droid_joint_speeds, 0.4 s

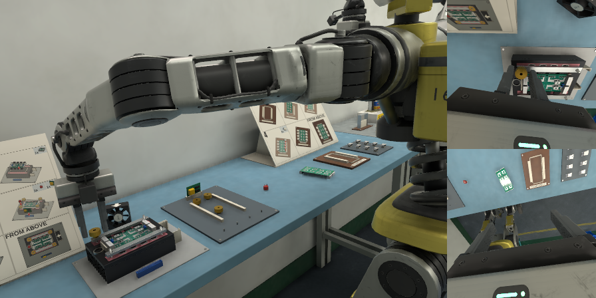R joints -6 120 33 123 -51 94 -136, 298 -286 362, 0 0 -100, 0 -100 0, 110. L joints 92 68 -113 69 98 -71 166, 450 513 80, 0 0 -100, -23 -97 0, 31. Torso joints 432. Base. Camera -232 709 428, 73 -62 -28, -66 -75 -7

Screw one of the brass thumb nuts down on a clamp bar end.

[0.00, 0.00, 0.00, 0.00, 0.00, 0.00, 0.00, 0.00, 0.00, 0.00, -0.01, 0.01, 0.00, 0.01, -1.92, 0.90, 0.002, 0.000, 0.000, 0.000]
